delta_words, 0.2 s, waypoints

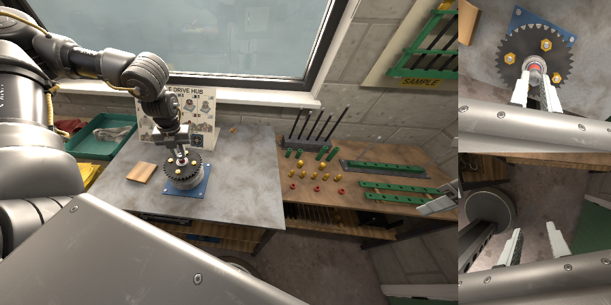R 478 353 136, 0 100 0, 98 0 18, 39. L -185 434 372, 0 100 0, 100 0 7, 19. Base. Head 22 49. Camera 604, 0 75 66, 100 0 0

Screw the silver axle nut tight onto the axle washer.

R right 0 L down 2 cw 1 open 15 B500500500
